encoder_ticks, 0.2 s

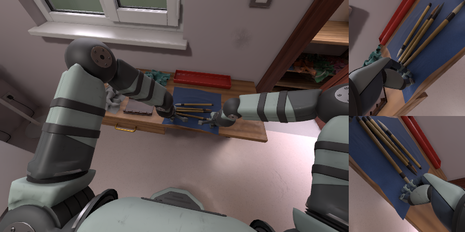R joints 112 20 47 108 47 20 -7, 504 -113 814, -13 0 -99, 99 0 -13, 2, tips 12 32 105, 18 48 106, 3 47 106, -10 47 102. L joints 120 5 33 107 34 15 5, 509 91 814, -11 0 -99, -99 -1 11, 2, tips 12 -32 104, 17 -47 106, 3 -47 105, -11 -47 102. Torso joints 685. Base. Head 10 55. Camera 125 12 1407, 56 10 -82, 17 -98 0
3324,2272,2579,3273,2583,2273,1970,2,12,32,105,18,48,106,3,47,106,-10,47,102,3412,2106,2421,3262,2437,2219,2101,2,12,-32,104,17,-47,106,3,-47,105,-11,-47,102,685,0,0,2048,2162,2674

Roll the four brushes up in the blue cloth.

3327,2275,2577,3298,2590,2285,1986,3,13,32,105,18,48,106,3,47,106,-10,48,102,3416,2105,2423,3286,2444,2232,2116,2,12,-32,105,18,-47,106,3,-47,106,-11,-47,102,685,0,0,2048,2162,2674
